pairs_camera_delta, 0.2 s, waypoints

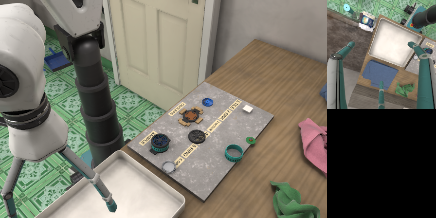R -183 154 540, 1 72 69, 75 -46 47, 175, tips 0 -96 200, 83 48 200, -83 48 200. Base. Camera 782, -1 -73 -69

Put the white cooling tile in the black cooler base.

position x=+1 y=-2 z=+1 rotation rx=-0.1 ry=-0.1 rz=+0.0 | base forward=-7 left=+36 turn_left=+0.0
